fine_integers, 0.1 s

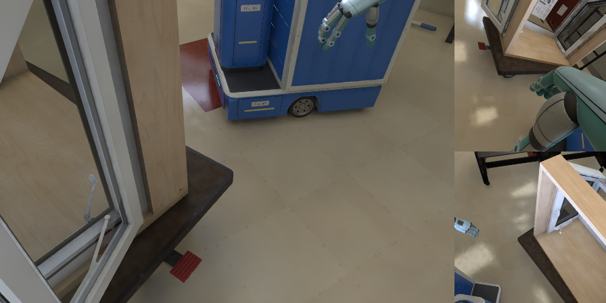R 79 588 565, 0 0 -100, 100 0 0, 114, tips 18 -13 147, 25 124 148, 5 125 149, -15 125 145, -33 123 122. Camera 613 1445 1065, -16 -69 -71, -98 19 4
7885,58836,56510,22210,22219,-4,11420,1774,-1263,14699,2510,12407,14843,469,12463,14914,-1494,12507,14473,-3344,12294,12240

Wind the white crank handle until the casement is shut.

7885,58836,56510,22210,22219,-4,11420,1774,-1263,14699,2510,12407,14843,469,12463,14914,-1494,12507,14473,-3344,12294,12240
